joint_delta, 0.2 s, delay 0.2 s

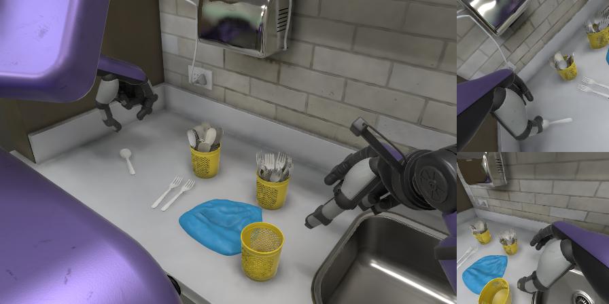R joints 49 38 -32 125 57 -81 64, 689 -126 1028, -7 57 -82, 99 12 0, 119, tips 27 9 218, 42 155 219, 11 155 219, -17 70 116, -38 68 104. L joints 40 71 -21 123 64 -78 28, 689 525 1001, 4 4 -100, -98 19 -4, 33, tips 27 -38 210, 29 -118 199, 11 -76 130, -17 -71 116, -37 -68 104. Torso joints 414. Camera 53 -335 1537, 68 51 -53, 61 -79 2

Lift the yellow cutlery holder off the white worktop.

R390521554555540592507501t500500500i500500500m500500500r499500500l500500500 L423537512513497586475484t503486486i501508499m500500500r500500500l500500500
